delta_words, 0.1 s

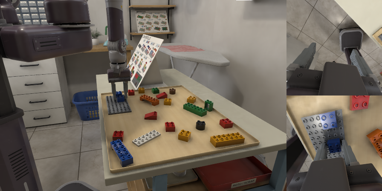R -111 323 818, 0 100 -1, 97 0 24, 42. L -411 50 1131, 0 100 -1, 68 0 -73, 94. Base. Camera 362, -1 37 93, 100 2 0

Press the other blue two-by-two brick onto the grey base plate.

R near 1 close 23 L right 0 B500500500
